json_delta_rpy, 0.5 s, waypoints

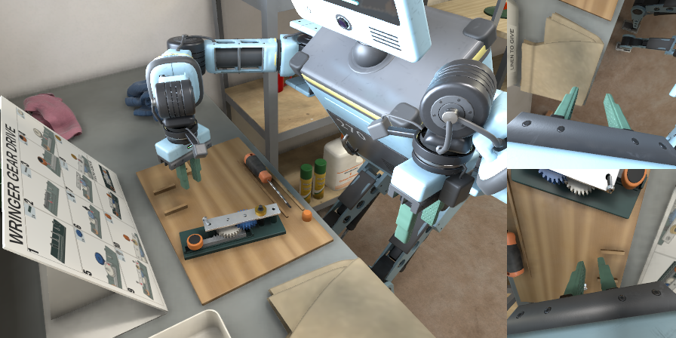R 527 -144 880, 0 0 -100, 98 21 0, 24. L 364 311 1027, 0 0 -100, -100 0 0, 48. Base. Camera 766 516 1466, -41 -66 -64, -83 56 -4

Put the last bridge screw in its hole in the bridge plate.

{"right": {"position": {"x": -17.3, "y": -97.3, "z": -23.3}, "rotation": {"roll": 0.2, "pitch": -0.1, "yaw": 6.6}}, "left": {"position": {"x": 0.0, "y": -0.2, "z": -0.2}, "rotation": {"roll": 0.1, "pitch": 0.0, "yaw": 0.0}}, "base": {"forward": -0.1, "left": 0.2, "turn_left": 0.0}}
